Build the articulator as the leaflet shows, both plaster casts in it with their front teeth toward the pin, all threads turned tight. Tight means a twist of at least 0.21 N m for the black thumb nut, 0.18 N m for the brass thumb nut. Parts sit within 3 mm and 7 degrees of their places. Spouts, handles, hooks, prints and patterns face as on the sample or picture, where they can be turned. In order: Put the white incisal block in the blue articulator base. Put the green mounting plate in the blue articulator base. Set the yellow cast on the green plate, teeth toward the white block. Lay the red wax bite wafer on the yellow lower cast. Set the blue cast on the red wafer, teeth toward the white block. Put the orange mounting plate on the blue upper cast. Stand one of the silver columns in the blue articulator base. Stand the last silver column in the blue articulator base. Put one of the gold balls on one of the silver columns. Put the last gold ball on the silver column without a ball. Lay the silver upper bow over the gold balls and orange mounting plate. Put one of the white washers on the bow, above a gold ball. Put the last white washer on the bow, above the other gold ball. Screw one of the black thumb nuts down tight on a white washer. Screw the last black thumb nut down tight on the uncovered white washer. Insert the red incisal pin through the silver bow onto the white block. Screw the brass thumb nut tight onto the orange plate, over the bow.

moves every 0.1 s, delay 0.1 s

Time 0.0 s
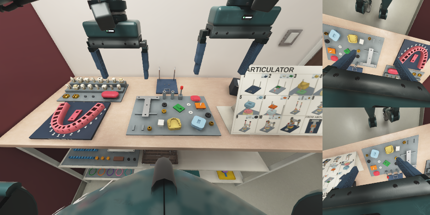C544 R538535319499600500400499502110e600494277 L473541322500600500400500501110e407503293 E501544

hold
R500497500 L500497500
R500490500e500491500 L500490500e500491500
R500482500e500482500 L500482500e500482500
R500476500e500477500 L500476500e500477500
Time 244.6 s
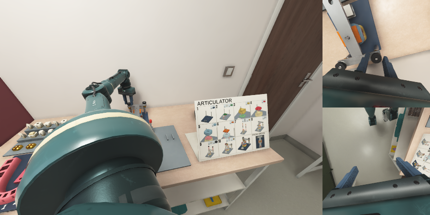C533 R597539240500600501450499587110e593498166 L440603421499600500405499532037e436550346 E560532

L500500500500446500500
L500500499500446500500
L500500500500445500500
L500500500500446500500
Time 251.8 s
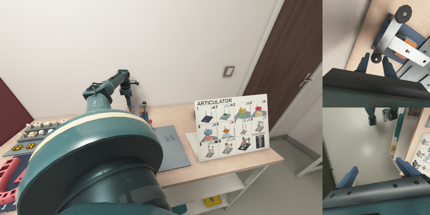C533 R597539240500600501450499587110e593498166 L440603421499600500544500410037e436550346 E560532

hold
hold
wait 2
L500500500500501500492
L500500500500512500500
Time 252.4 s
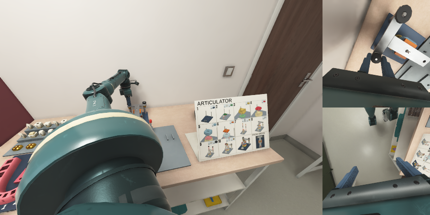C533 R597539240500600501450499587110e593498166 L440603421499600499545500410029e436550346 E560532

L500500500500533500500e499498499
L500500500501548500500
L500500500501553500500
L500500500500554500500
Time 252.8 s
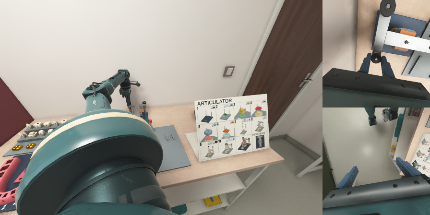C533 R597539240500600501450499587110e593498166 L440603421499600499515500401028e436550346 E560532

L500500500500555500500
L500500500500554500500
L500500500500554500500
L500500500500555500500e499497500
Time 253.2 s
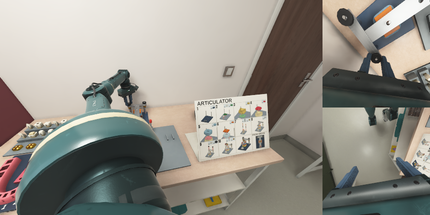C533 R597539240500600501450499587110e593498166 L440603421499600500434499425028e436550346 E560532

L500500500500555500500
L500500500500555500500
L500500500500555500500
L500500500500554500500
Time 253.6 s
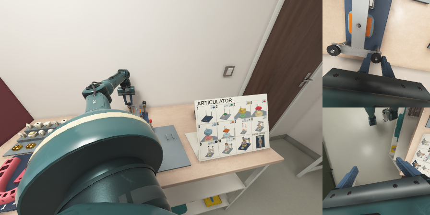C533 R597539240500600501450499587110e593498166 L440603421499600500400499494028e436549346 E560532

L500500500500554500500
L500500500500554500500
L500500500500554500500
L500500500500555500500
